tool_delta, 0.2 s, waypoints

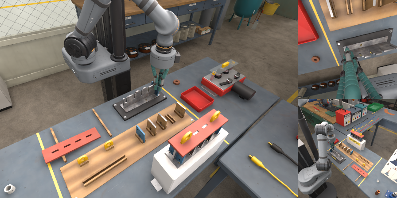R 75 525 606, -1 100 1, -38 0 -92, 8. Base. Camera 595, 4 71 71, 100 -6 0

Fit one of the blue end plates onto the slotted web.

R500500500500500500515 B500500500
